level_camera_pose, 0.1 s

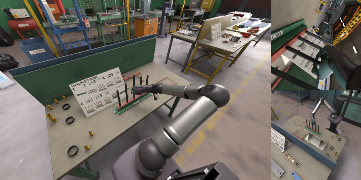R -19 582 604, -61 27 75, -77 2 -63, 0, tips 18 35 107, 19 57 109, 6 40 64, -10 43 55, -22 42 50. Base. Head -31 45. Camera 753, 0 71 71, 100 0 0
R495645401439527575423502437000t500500500i500500500m500500500r500500500l500500500 B500500500 E500500

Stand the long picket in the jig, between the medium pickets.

R495647401440527575423502437000t503522486i504478482
